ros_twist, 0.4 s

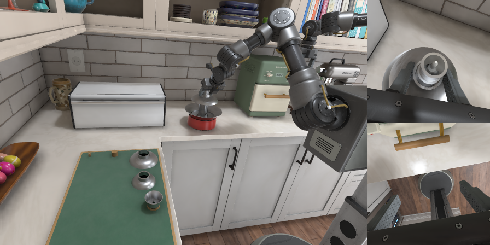R 457 4 338, 0 0 -100, 0 -100 0, 110. L 543 475 190, 70 5 -71, 8 -100 0, 53. Camera -456 883 532, 86 -26 -44, -25 -97 8

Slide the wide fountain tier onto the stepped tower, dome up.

right_twist: {linear: {x: 0.000, y: 0.000, z: 0.000}, angular: {x: 0.00, y: 0.00, z: 0.00}}
right_gripper: {position: 0.110}
left_twist: {linear: {x: 0.000, y: -0.001, z: -0.010}, angular: {x: 0.00, y: 0.00, z: 0.00}}
left_gripper: {position: 0.043}
